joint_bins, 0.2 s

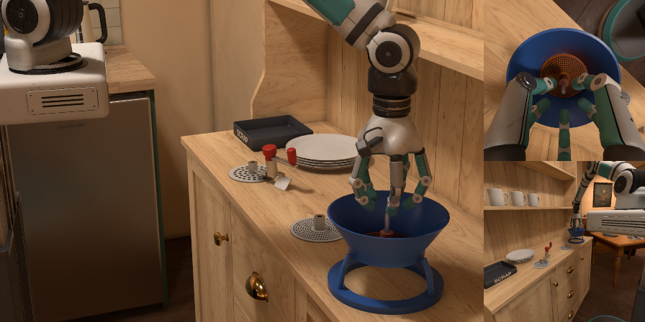R joints 33 53 74 0 52 -115, 604 -358 159, 0 0 -100, 15 99 0, 48, tips 0 -32 146, 30 -10 146, 19 25 147, -19 26 146, -30 -10 146. Torso joints 860. Base. Camera 162 -1490 666, 16 93 -34, 98 -18 -3

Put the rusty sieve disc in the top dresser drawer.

128 136 126 128 122 128 64 128 130 128 127 128 128 127 127 128 129 127 128 129 128 128 128 128 128 128
